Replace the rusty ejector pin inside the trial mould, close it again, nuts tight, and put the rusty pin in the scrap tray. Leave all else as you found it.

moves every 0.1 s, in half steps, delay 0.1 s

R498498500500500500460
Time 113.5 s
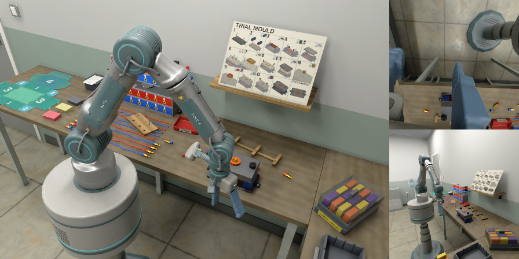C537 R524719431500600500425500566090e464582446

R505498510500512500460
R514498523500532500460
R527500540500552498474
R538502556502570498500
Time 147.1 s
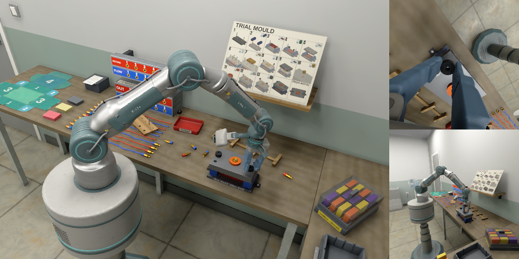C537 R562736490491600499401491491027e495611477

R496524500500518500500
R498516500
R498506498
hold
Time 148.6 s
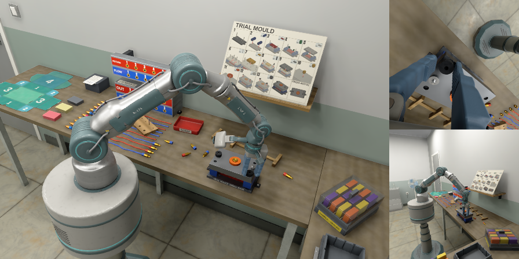C537 R561741490491600500400491503038e497613476

R496458500500518498500
R496448502500546500500
R494454502500574502500
R489462511500590500500
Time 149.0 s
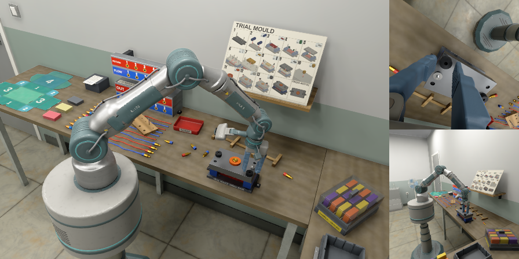C537 R561734490491600502404491527038e494609475

R481470517500596500500
R478480524502598500500
R478490526502600500500
R478494526500600500500
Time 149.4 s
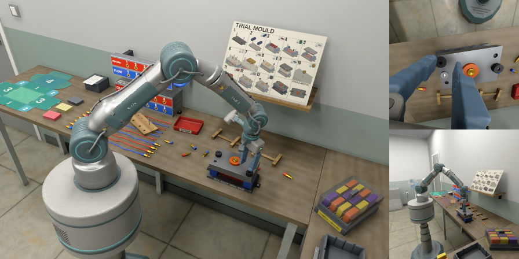C537 R558729494495600507446491584038e490603475

R478494524500600500500
R478494524500600498500
R477496522500602498500
R477496522500602500500
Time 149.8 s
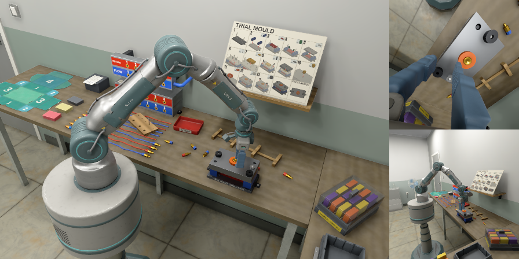C537 R554728499500600508509492599038e485599477

R477496522502600500500
R477494522500600498500
R475494522500600498500
R476496524500600500500
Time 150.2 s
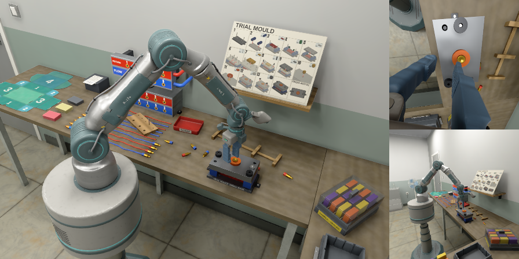C537 R549728504507600505580491559038e481595480

R474496524500600500500
R474494524500600500500
R472494526500598500500
R470496526498588500500
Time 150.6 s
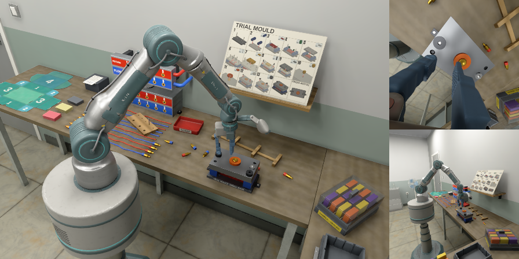C537 R544727510509600500599491488038e477594485

R470498526498574500500
R474510524500546500500
R479522519500520500500
R487526511500506500500
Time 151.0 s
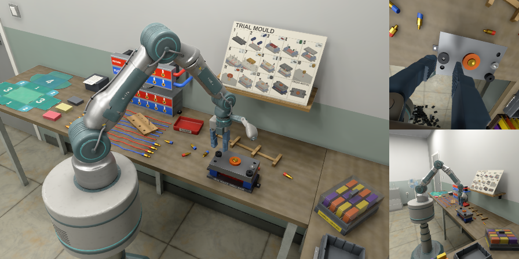C537 R539728515508600495584491447038e475594489

R494520502
R498510500
hold
R496498500
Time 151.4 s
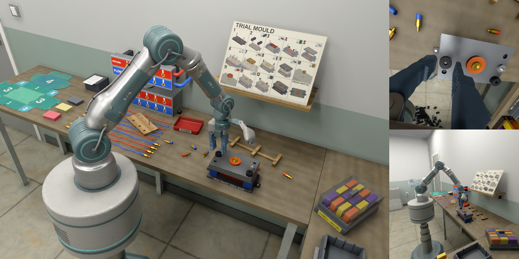C537 R538733516508600495583491445038e477596491

hold
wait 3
R496512498500500502503
R496524500
R498528500
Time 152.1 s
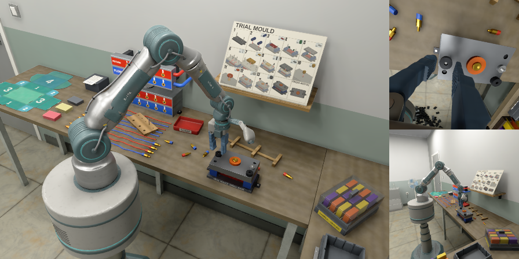C537 R538734516507600495583491445040e477597492

R496520500
R494512500
R492502503
R494498502
